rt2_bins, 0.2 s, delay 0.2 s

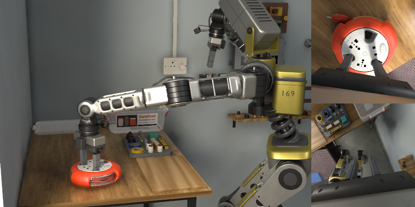R 269 -181 323, 16 5 -99, 26 -96 -1, 30. L 547 472 47, 0 0 -100, -89 46 0, 54. Base. Camera -58 1747 594, 28 -93 -23, -96 -29 1

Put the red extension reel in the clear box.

0 128 128 128 128 128 128 186 128 126 153 128 128 130 141 128 128 128
